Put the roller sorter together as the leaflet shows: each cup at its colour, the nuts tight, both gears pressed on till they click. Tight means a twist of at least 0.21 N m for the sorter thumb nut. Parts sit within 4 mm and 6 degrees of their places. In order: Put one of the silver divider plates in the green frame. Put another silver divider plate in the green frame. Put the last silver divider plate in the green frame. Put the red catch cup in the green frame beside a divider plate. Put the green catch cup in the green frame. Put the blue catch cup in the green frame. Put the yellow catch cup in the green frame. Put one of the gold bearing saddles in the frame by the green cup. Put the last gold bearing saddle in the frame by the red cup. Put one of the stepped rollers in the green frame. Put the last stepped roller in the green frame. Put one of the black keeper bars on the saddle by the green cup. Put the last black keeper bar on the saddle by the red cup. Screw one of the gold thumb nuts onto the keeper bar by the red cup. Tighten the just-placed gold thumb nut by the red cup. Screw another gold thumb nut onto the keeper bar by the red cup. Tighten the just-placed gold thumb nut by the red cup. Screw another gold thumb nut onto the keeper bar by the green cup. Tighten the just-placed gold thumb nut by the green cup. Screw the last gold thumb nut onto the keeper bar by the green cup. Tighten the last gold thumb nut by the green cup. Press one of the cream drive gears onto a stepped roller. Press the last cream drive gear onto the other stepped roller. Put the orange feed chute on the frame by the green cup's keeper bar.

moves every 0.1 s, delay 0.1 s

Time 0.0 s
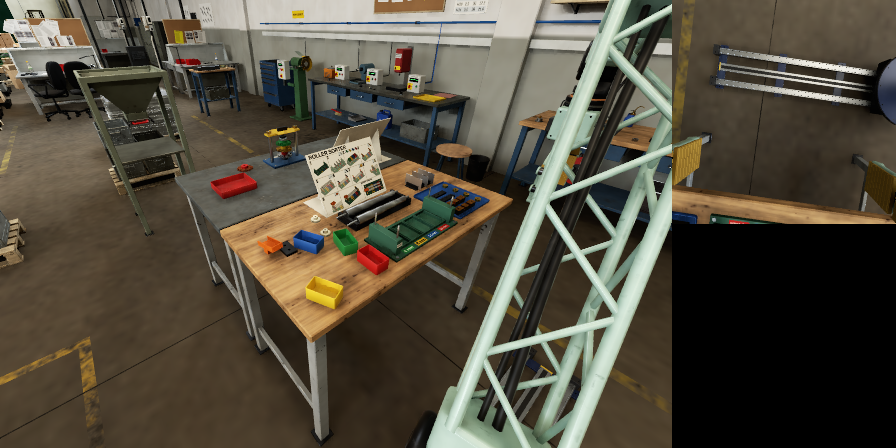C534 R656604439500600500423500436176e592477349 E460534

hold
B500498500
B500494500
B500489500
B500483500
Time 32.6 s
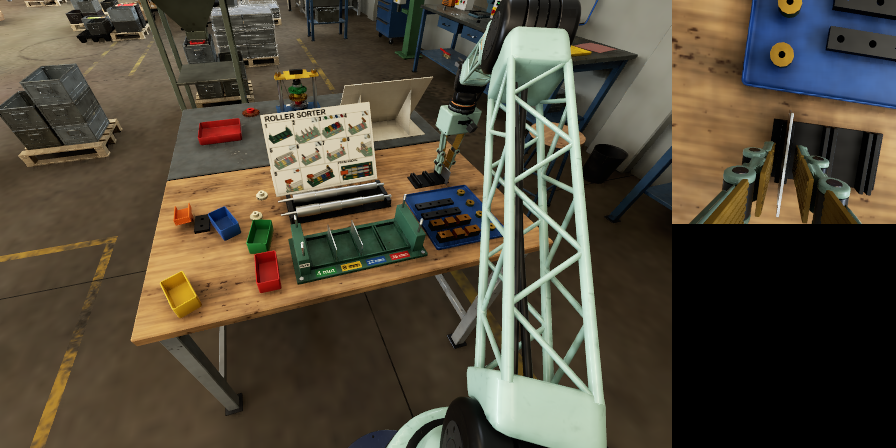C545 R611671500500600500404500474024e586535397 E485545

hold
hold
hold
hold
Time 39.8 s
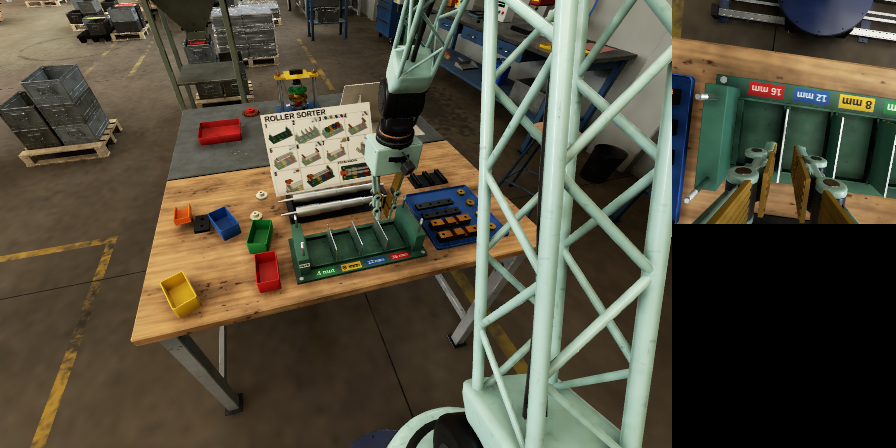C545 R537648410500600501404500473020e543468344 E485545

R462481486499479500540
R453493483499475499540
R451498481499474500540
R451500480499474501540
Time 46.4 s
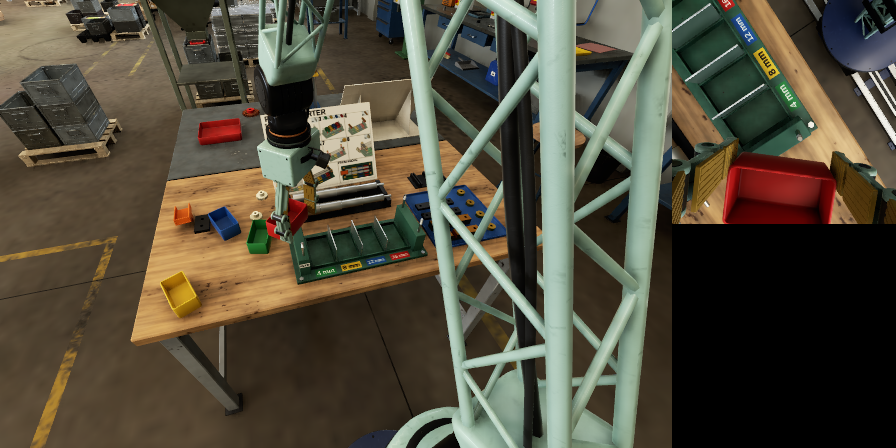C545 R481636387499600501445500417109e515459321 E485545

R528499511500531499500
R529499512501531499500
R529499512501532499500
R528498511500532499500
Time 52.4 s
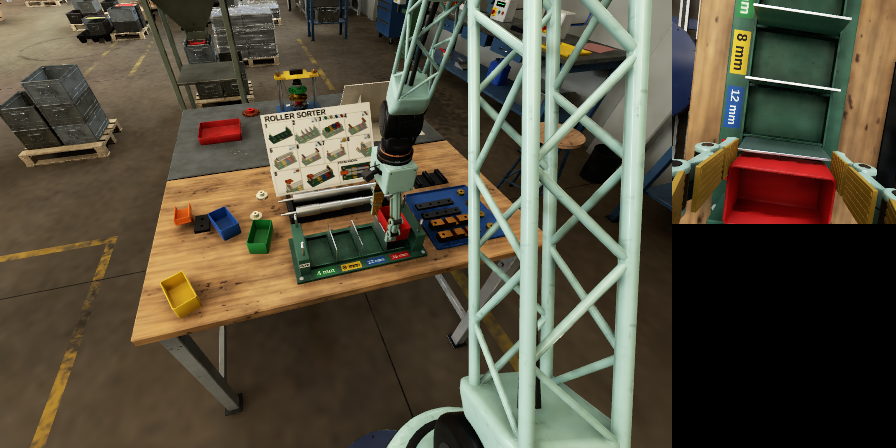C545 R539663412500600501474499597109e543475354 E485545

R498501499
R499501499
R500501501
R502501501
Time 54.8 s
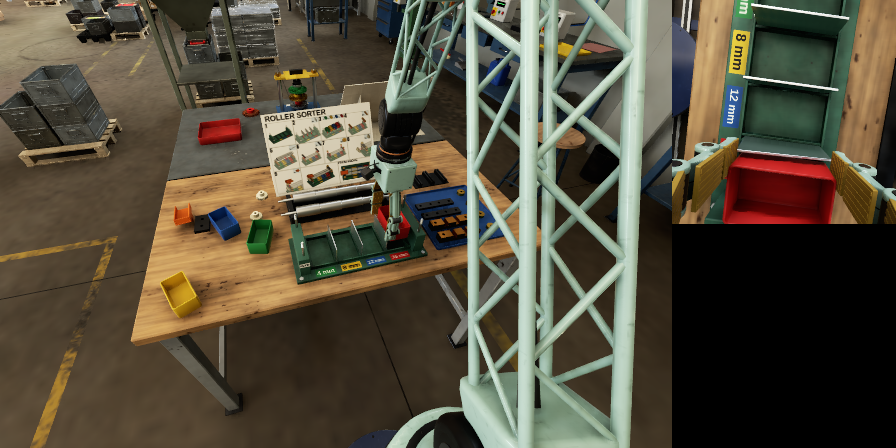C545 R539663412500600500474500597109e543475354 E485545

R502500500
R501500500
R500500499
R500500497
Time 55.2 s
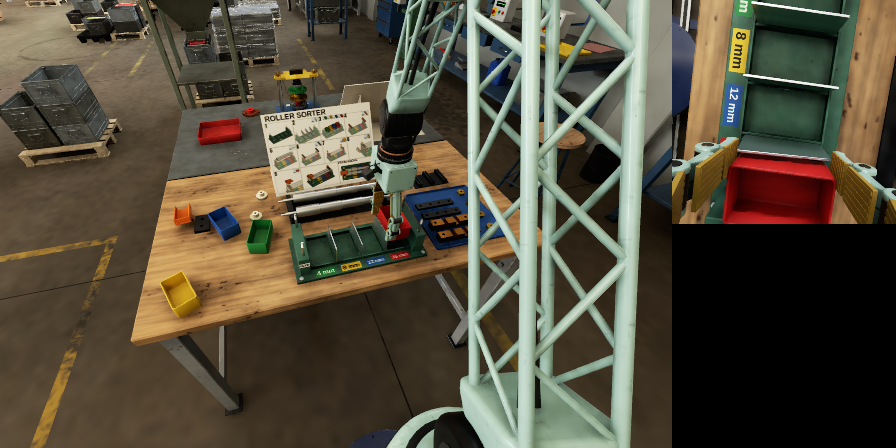C545 R540663412500600501474499597109e543475354 E485545

hold
R500501497
hold
R500500498
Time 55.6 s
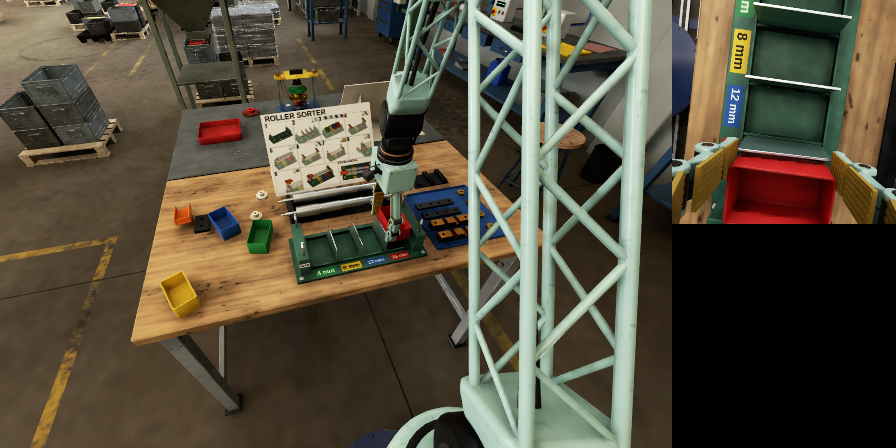C545 R540663411500600501474499597109e543475354 E485545

R499500499
R499500498
R498501498
hold
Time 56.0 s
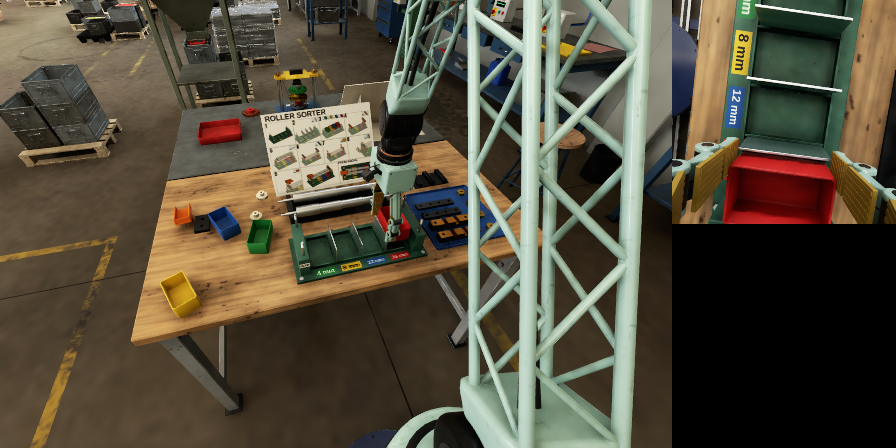C545 R539663411500600501474499597109e543475354 E485545

R499500500
hold
R499500500
R499501500
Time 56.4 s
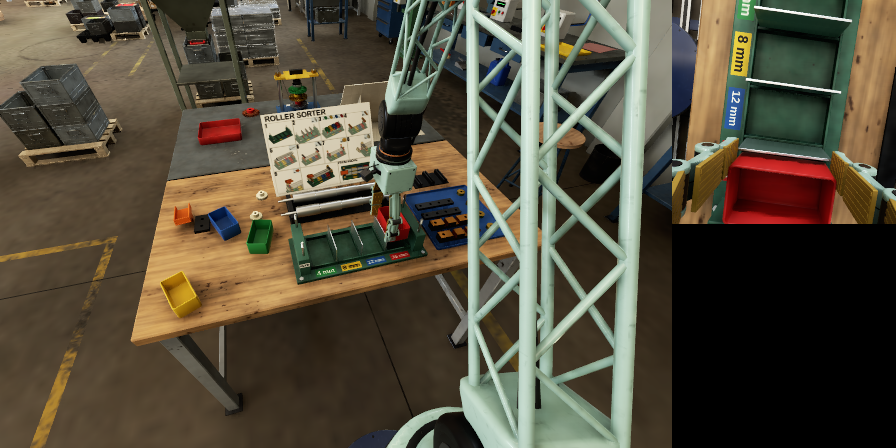C545 R539663411500600501474499597109e543475354 E485545

R499501500
R499500500
R499500500
R500500501
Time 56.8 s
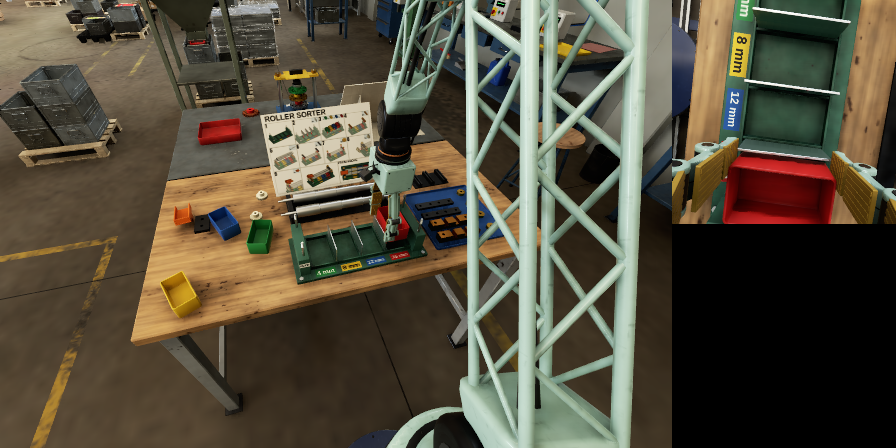C545 R538663411500600501474499597109e542475354 E485545

R501501501
hold
R500500501
R500500501
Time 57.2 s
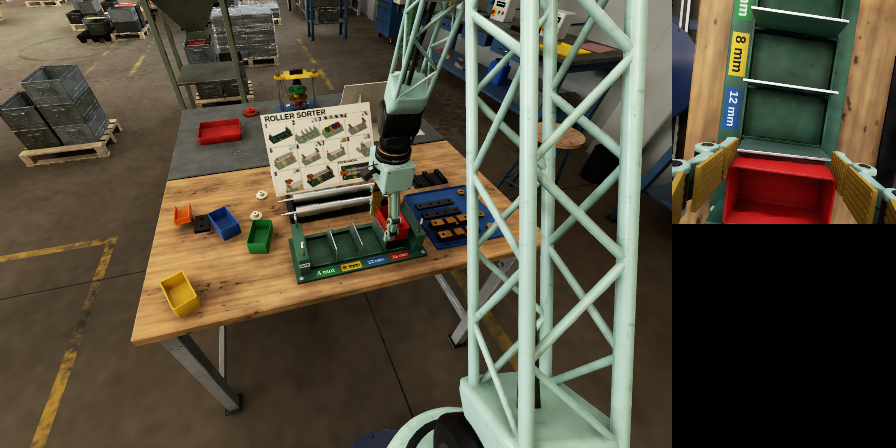C545 R538663412500600501474499597109e542475354 E485545

R501500502
R502501502
hold
R501500502
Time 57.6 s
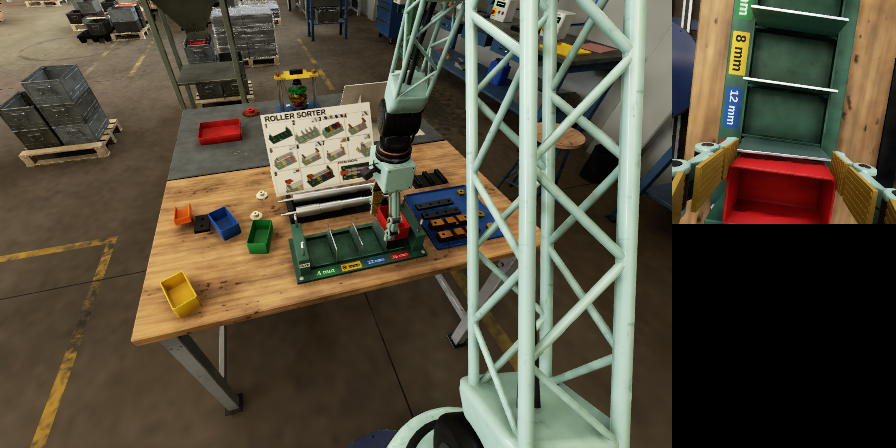C545 R539663412500600500474500597109e543475355 E485545

R501500503
hold
R501501501
hold
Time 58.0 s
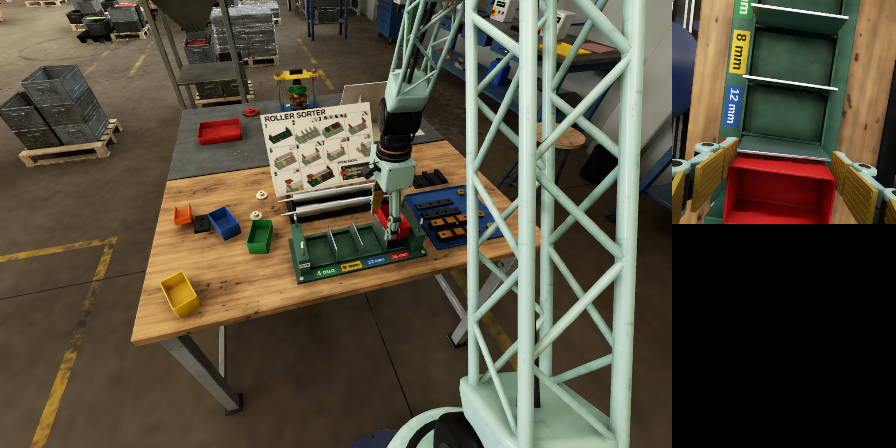C545 R539663412500600499474501597109e543476355 E485545

R501500500
hold
R500500501
hold
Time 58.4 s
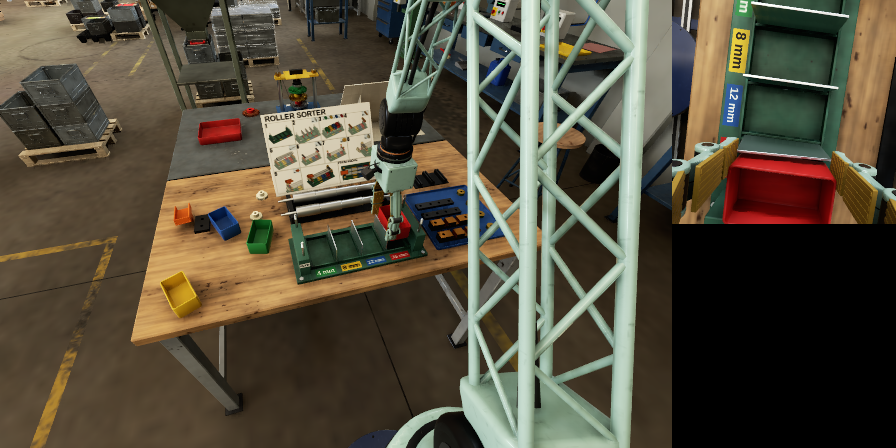C545 R540663412500600500474500597109e543475355 E485545

R499501500500499500500
hold
R500501499
R501500500
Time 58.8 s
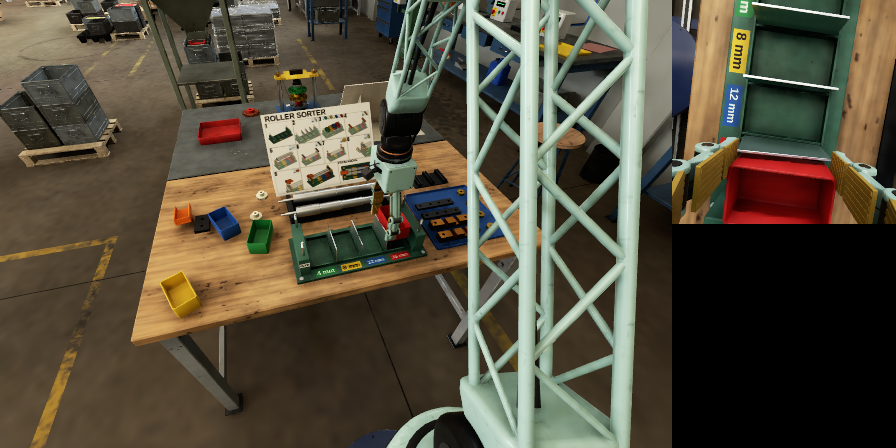C545 R539663412500600500473500596109e543475355 E485545

R501500500500500499500
R500500500500501499500
R500501500500502500500
hold
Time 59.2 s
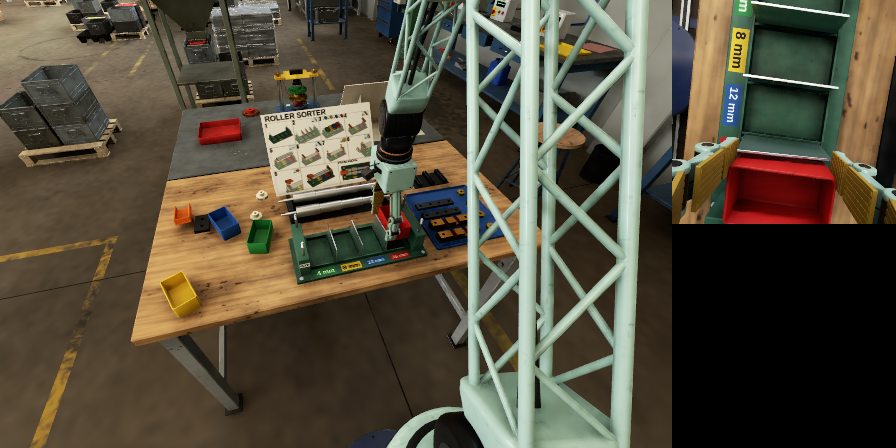C545 R540663412501600501474499597109e543475354 E485545

R500500500
R500500499
R501500497
hold
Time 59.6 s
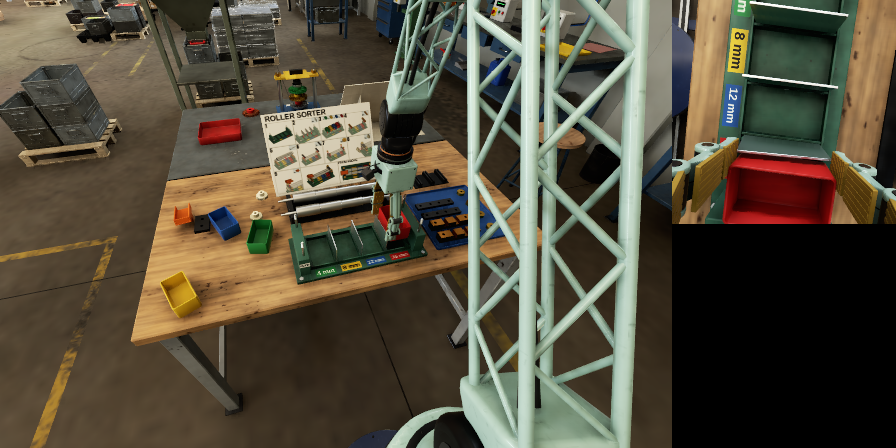C545 R540663412500600501475499597109e543475354 E485545

R500500497
R499500498
R500500499
R501501501
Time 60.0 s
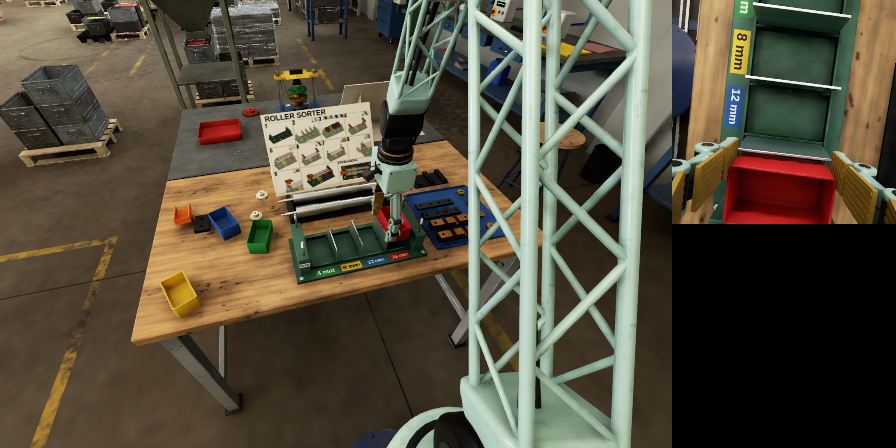C545 R540663411500600501475499597109e543475354 E485545

hold
hold
hold
R500501499499500499500
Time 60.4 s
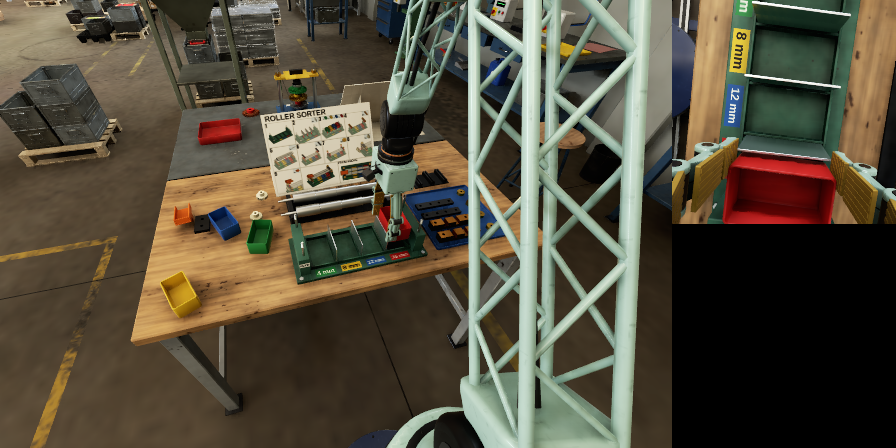C545 R540663412500600501475499597109e544475354 E485545

hold
R500500499
R496500498498500500500
R494500497
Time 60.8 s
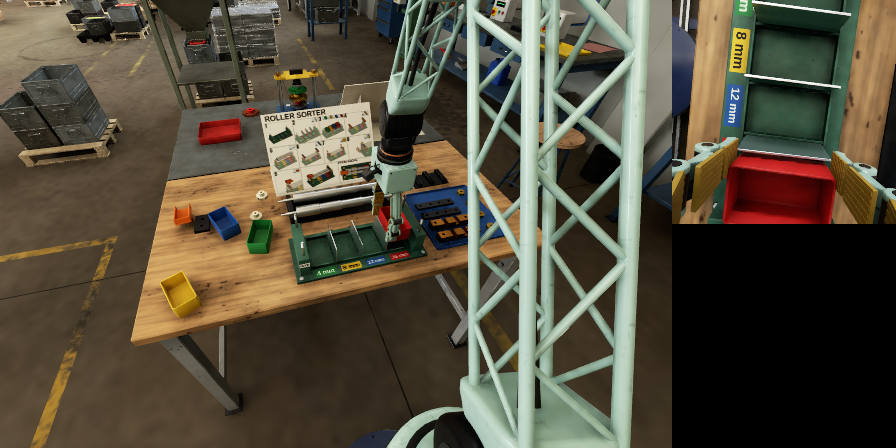C545 R539663411500600500475500597109e543475354 E485545

R496501498
R499501500
R500501501
R501501502
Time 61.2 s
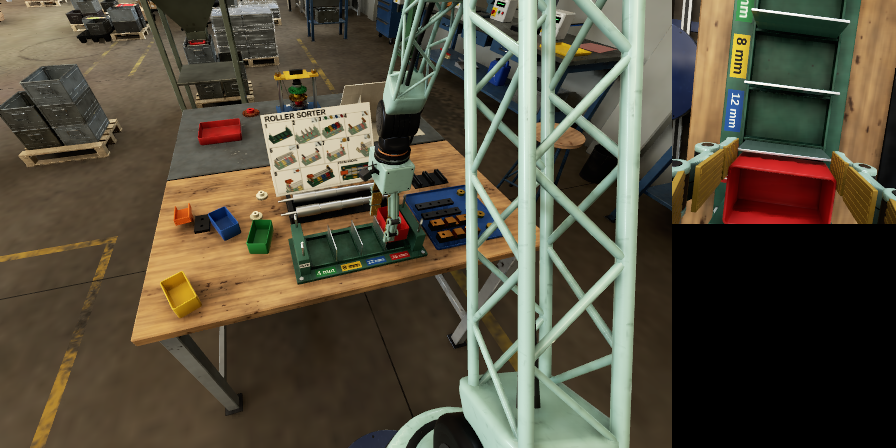C545 R538663411501600499475501597109e542475355 E485545

R501501502
R501501503
hold
R500501503
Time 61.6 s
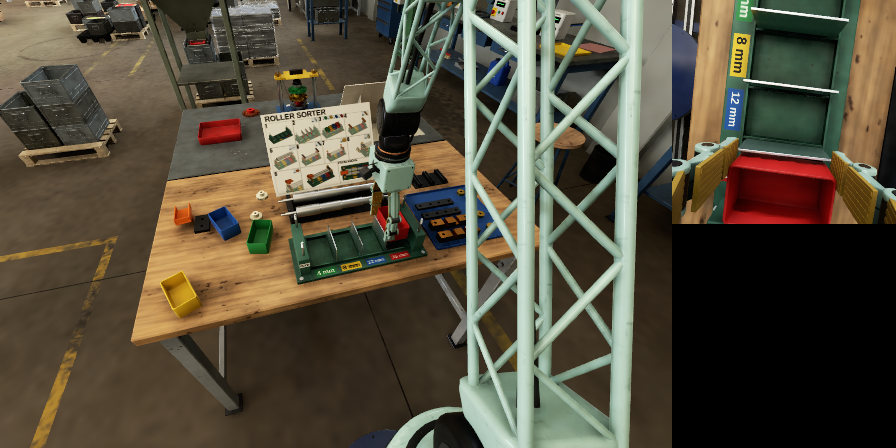C545 R539663412501600498475502597109e542476355 E485545

hold
R500501504
R501501503
R501501501
